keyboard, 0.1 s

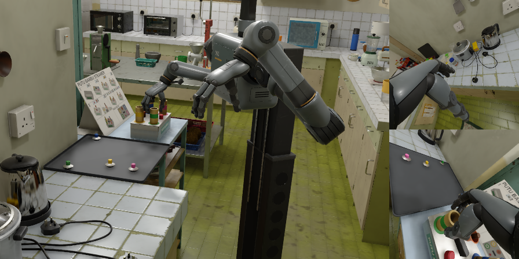R -164 639 2084, -2 100 1, -89 -1 -46, 50, tips 17 13 123, 27 80 125, 6 81 125, -13 40 66. L 76 333 1119, 0 100 0, 92 0 38, 96, tips 17 13 122, 29 -106 123, 6 -107 125, -18 -107 121. Base. Camera 791, 2 33 94, 100 -5 0

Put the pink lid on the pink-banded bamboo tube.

R> a9 r10
